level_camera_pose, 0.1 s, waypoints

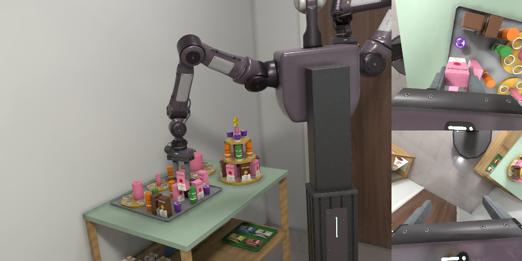R 679 208 1918, 0 100 0, -100 0 -1, 110. L -116 583 1623, -1 100 0, -83 -1 56, 43. Base. Camera 730, -2 23 97, 99 10 0
R670552729500600500400500499110 L471646656499600500417499556043 B500500500

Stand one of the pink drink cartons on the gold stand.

R670552730500600500400500499110 L471641664500600501417500556040
